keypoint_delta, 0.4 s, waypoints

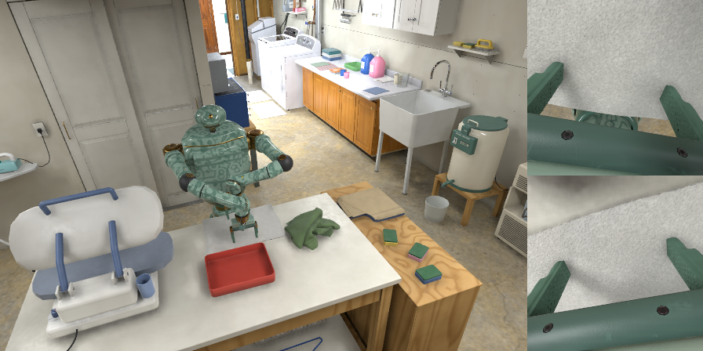R -186 1146 1320, 0 100 0, -97 0 -25, 108. L -233 1146 1516, 0 100 0, -97 0 -26, 108. Base. Camera 1162, -4 51 86, 100 8 0

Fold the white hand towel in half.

R499504499489502498508500503 L499503500518501503485500495 B500500500
